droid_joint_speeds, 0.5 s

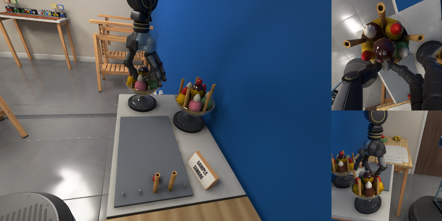R joints -19 40 -6 99 5 41 53, 728 170 183, 1 -1 -100, 74 -67 2, 23, tips 0 -25 176, 30 98 175, 0 21 178, -30 95 176. Torso joints 561. Camera 508 -415 462, 44 68 -59, 88 -46 12

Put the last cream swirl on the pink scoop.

[0.00, -0.04, -0.01, 0.00, 0.00, 0.04, 0.00, 0.77, 0.000, -0.016, 0.001, 0.000, 0.015, -0.009, 0.000, 0.019, 0.001, 0.000, 0.018, -0.009, 0.000]
